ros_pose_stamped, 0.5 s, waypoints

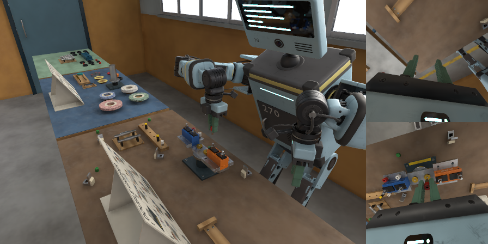R 423 -71 198, 0 0 -100, 1 100 0, 14. L 434 318 228, 1 0 -100, -77 -63 -1, 44. Base. Camera 977 637 701, -45 -76 -47, -85 52 -3
right_pose: {position: {x: 0.4235, y: -0.0711, z: 0.1978}, orientation: {x: 0.003, y: 1.000, z: 0.000, w: 0.002}}
right_gripper: {position: 0.0135}
left_pose: {position: {x: 0.4339, y: 0.3183, z: 0.2278}, orientation: {x: -0.904, y: 0.428, z: -0.005, w: 0.004}}
left_gripper: {position: 0.0437}
base: {forward: 0.0000, left: 0.0000, turn_left: 0.000}

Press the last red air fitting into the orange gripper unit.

right_pose: {position: {x: 0.4109, y: -0.0290, z: 0.1394}, orientation: {x: 0.004, y: 1.000, z: 0.003, w: 0.002}}
right_gripper: {position: 0.0000}
left_pose: {position: {x: 0.4340, y: 0.3182, z: 0.2285}, orientation: {x: -0.904, y: 0.428, z: -0.006, w: 0.004}}
